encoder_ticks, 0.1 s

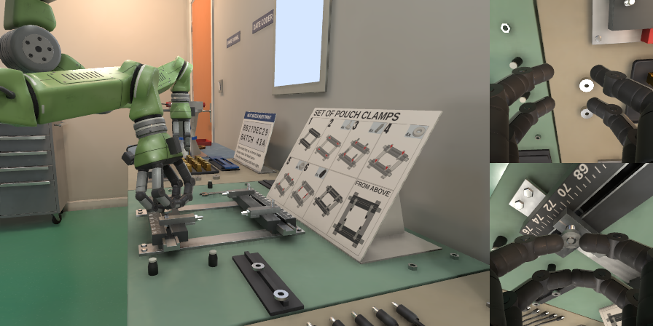R joints -38 -51 67 83 23 -120 32, 335 -93 70, 21 -22 -95, 71 70 -1, 12, tips 18 -14 131, 18 15 131, -18 6 130, -18 -6 130. L joints 32 -10 54 69 118 150 -9, 428 413 128, 0 -1 -100, 9 100 -1, 33, tips 18 25 147, 18 -24 147, -18 -24 146, -18 25 147. Torso joints 767. Base. Camera 261 -711 273, 33 93 -18, 94 -33 1
1610,1467,2810,2996,2310,681,2412,12,18,-14,131,18,15,131,-18,6,130,-18,-6,130,2411,1937,2661,2837,3396,3755,1949,33,18,25,147,18,-24,147,-18,-24,146,-18,25,147,767,0,0,2048

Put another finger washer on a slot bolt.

1611,1472,2800,2993,2304,694,2406,0,18,-9,129,18,7,128,-18,0,128,-18,-1,127,2411,1937,2661,2837,3396,3755,1949,34,18,25,147,18,-25,147,-18,-24,147,-18,24,147,767,0,0,2048
